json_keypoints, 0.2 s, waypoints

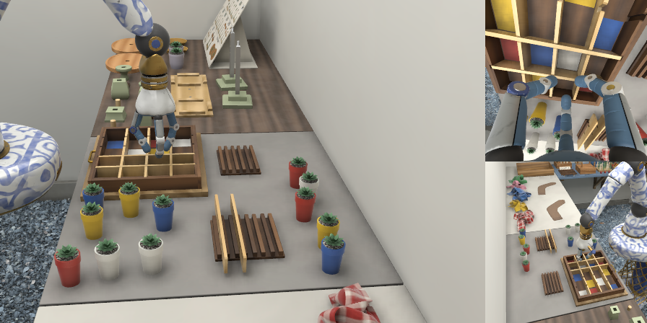R 441 100 85, 0 -4 -100, 94 -35 1, 33, tips 0 -25 147, 21 12 146, -21 12 146. Base. Camera 474 -1111 639, 12 89 -44, 99 -13 2
{"arm": {"points": [441.4, 104.6, 205.3, 416.3, 109.4, 85.1, 465.7, 90.8, 85.6], "thumb": [0.0, -24.5, 146.6], "index": [21.0, 12.3, 146.1], "middle": [-20.9, 12.3, 146.1]}, "base": [0.0, 0.0, 0.000]}

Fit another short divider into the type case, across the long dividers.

{"arm": {"points": [527.0, -43.2, 210.9, 502.8, -57.1, 91.1, 550.8, -32.3, 90.7], "thumb": [0.0, -24.9, 146.7], "index": [21.7, 12.9, 146.3], "middle": [-21.5, 12.7, 146.2]}, "base": [-0.1, 0.1, 0.000]}
